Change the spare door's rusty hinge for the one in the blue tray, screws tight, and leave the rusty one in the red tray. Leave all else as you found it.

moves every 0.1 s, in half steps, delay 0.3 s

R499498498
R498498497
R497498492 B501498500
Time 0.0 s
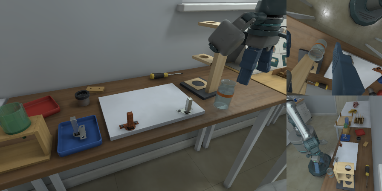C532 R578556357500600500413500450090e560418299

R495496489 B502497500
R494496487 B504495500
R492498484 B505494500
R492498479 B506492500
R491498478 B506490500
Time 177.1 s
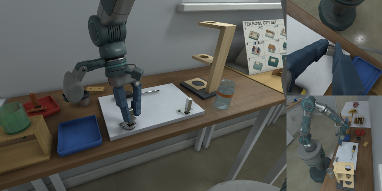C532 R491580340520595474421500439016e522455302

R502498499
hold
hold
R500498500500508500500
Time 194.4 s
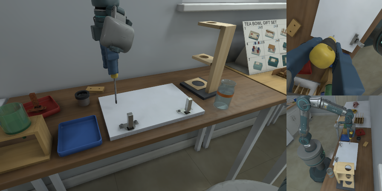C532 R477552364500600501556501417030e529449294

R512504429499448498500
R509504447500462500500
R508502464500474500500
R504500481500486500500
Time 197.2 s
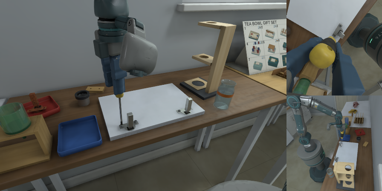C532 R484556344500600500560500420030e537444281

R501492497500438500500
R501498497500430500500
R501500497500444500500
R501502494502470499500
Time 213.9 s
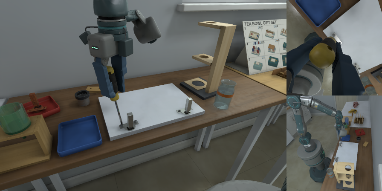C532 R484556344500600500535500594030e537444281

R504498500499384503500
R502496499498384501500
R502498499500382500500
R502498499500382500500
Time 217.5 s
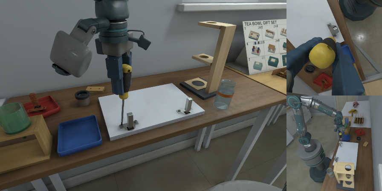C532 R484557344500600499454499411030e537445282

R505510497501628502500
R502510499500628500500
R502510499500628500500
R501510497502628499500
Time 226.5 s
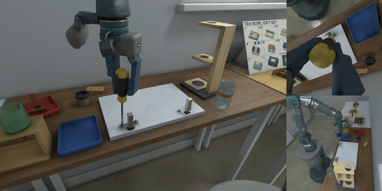C532 R484556343499600500402499519030e538444281

R503498501500382500500
R503498501500382500500
R500498500499382498500
R498498501499382498500
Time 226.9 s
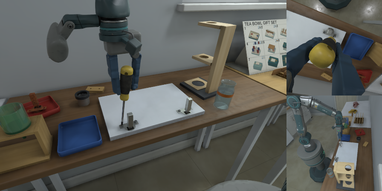C532 R484556344500600500419500441030e538444281

R500498500500382500500
R500498500500382500500
R503496501500382500500
R502498499502382499500
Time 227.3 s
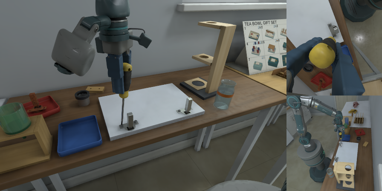C532 R484557344500600499489499401030e537445282

R499498498502382499500
R498498497502390499500
R502500499500428500500
R502504499500470500500
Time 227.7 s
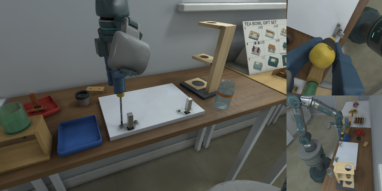C532 R484557344500600500565500424030e537445282

R502510499
R502514499500502500500
R502512499500512500500
R502512499500528500500
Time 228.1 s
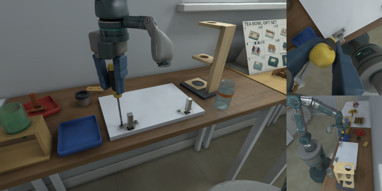C532 R484557344500600500591500458030e537445282

R503514498500566500500
R505514497501602502500
R505512497501624502500
R503512498500628500500
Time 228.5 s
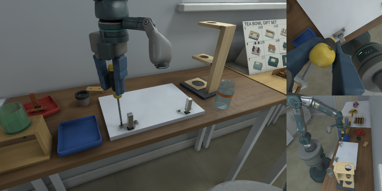C532 R484558344500600500585499447030e536445283

R503512498500628500500
R503512498500628500500
R505512497501628502500
R503512498500628500500
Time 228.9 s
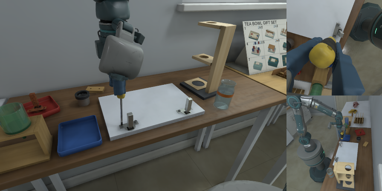C532 R484558344500600500518500402030e536445282

R502512496502628499500
R502512496502628499500
R504512495503628501500
R502512496503628501500
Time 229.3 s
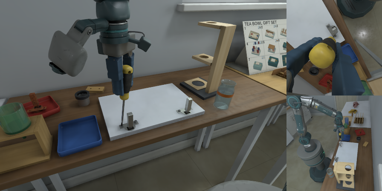C532 R484558344500600499435499424030e536445283

R501512497502628499500
R502512499500628500500
R502512499500628500500
R502512496503628501500
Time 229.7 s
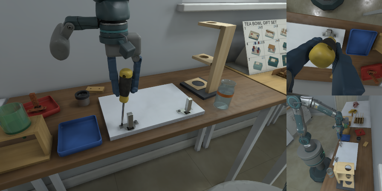C532 R484558343500600500400500490030e537445282

R501512497502628499500
R501512497502628499500
R502512499500628500500
R503512501500628500500
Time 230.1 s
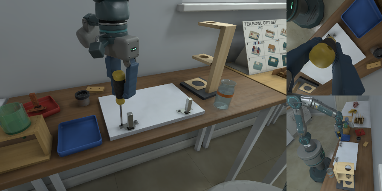C532 R484558343500600500437500578030e537445282

R503512501500628500500
R503512501499620498500
R502512499501580497500
hold
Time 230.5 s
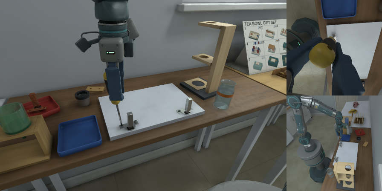C532 R483558344499600500520501598030e537445282

R502512496502506499500
hold
hold
R503502498
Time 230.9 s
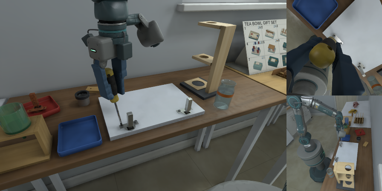C532 R483558344500600500561500579030e536445282

R503492498500494500500
R503490498500456500500
R505488497500412500500
R502494496500388500500
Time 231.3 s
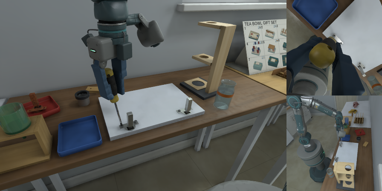C532 R483558344500600500561500579030e537445282

R501496497500384500500
R503498498501382502500
R503498498501382502500
R505498497501382502500
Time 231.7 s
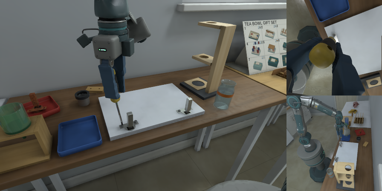C532 R484557344500600499506501600030e537445281

R502498499500382500500
R502498499500382500500
R502498499500384500500
R504498500498384501500
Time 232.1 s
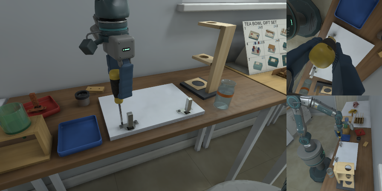C532 R484557343500600500431500572030e537444281

R506496501498382501500
R503498501500382500500
R503498501500382500500
R502498499500382500500
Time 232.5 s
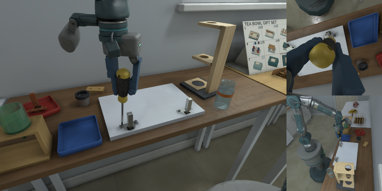C532 R484557343500600500400500499030e538444281

R500498500499382498500
R503498501500382500500
R501498502500382500500
R501498502500382500500
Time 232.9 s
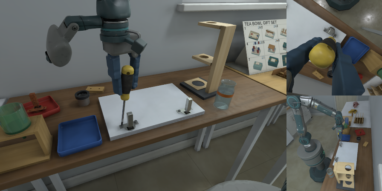C532 R484557344499600500426499433030e538444281

R500498500502382499500
R501498497502382499500
R501496497502382499500
R496496498501382497500
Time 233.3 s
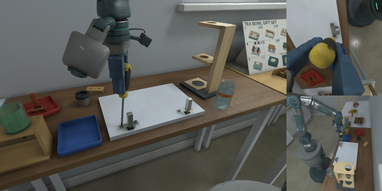C532 R484557344500600499509499400030e537445282

R498498501499390498500
R502502499500428500500
R504504500
R502508499
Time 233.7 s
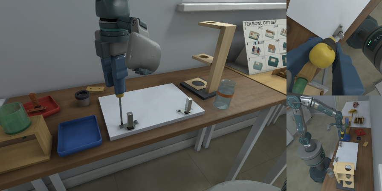C532 R484557344500600500579499439030e537445282

R502514499
R500514500499510498500
R503514498500526500500
R502514496502562499500
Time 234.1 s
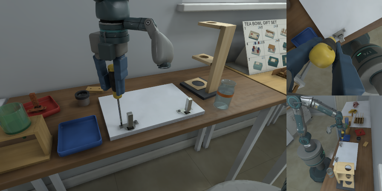C532 R484558344500600500590500457030e536445282

R503514498502594499500
R503512498500612500500
R503512498500616500500
R505514497501616502500
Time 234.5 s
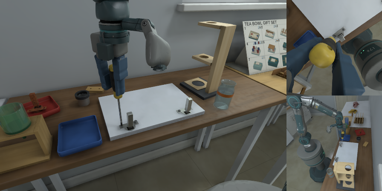C532 R484558344500600500575500434030e536445282

R503514498500616500500
R505514497501616502500
R503514498500616500500
R504514495503616501500
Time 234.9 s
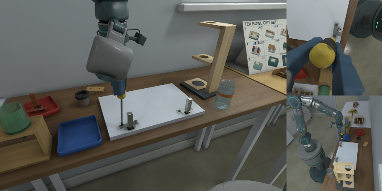C532 R484558344500600500506500400030e536445283

R502514496502610499500
R502514496502574499500
R502514499
hold
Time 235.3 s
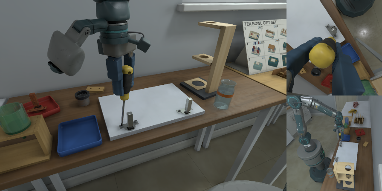C532 R484558344500600499441499420030e536445282

hold
R506514498501526502500
R506514498501542502500
R503514501500536500500
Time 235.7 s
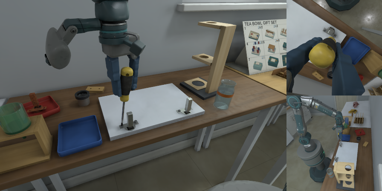C532 R484558344501600499419500441030e536445282

R502514499502518499500
R502514499502508499500
hold
hold
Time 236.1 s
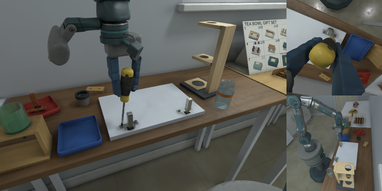C532 R484558344500600499410500457030e536445282

R503508501500498500500
R503502501500492500500
R504492500
R503482498
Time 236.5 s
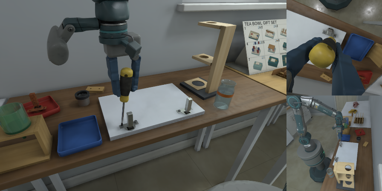C532 R484558344500600499410500457030e536445282

R505480497503500501500
hold
R502496499500498500500
hold
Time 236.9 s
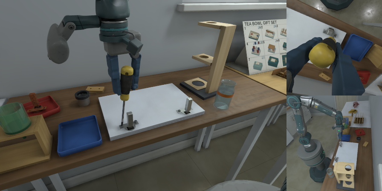C532 R484556344500600500411500454030e538444281

hold
R506496501500482500500
R510494505500460500500
R516492511500434500500
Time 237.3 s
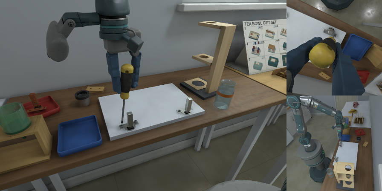C532 R484555344500600500411500453030e538444281

R521492515500416500500
R525490517500402500500
R527490516500394500500
R525492510501388497500
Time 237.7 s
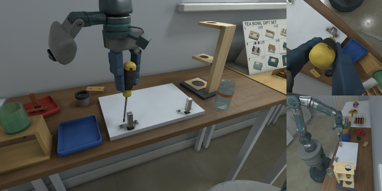C532 R487555346500600500437500422030e539444281

R527496505501386497500
R529498498501386497500
R533500496500388500500
R532500494500396500500
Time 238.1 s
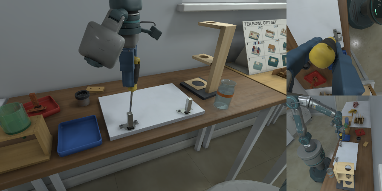C532 R492554348500600500509500400030e540444281

R527502495500410500500
R517500497501432497500
R511500498501454497500
R505498497502476499500
